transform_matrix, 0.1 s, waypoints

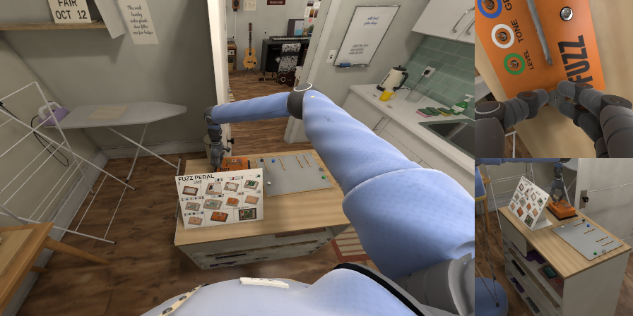R 841 16 81, 0 -1 -100, -89 46 -1, 12, tips 0 -19 175, 15 14 177, -15 17 177. Base. Camera 138 -15 868, 68 -9 -73, -13 -99 0
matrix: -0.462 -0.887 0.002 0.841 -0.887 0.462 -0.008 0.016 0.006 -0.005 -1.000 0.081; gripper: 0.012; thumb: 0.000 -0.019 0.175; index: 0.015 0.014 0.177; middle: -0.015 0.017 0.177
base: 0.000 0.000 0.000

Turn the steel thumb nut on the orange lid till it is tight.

matrix: -0.701 -0.714 0.001 0.841 -0.714 0.701 -0.008 0.018 0.005 -0.006 -1.000 0.080; gripper: 0.000; thumb: 0.000 0.001 0.166; index: 0.015 -0.002 0.171; middle: -0.015 0.001 0.170
base: 0.000 0.000 -0.001
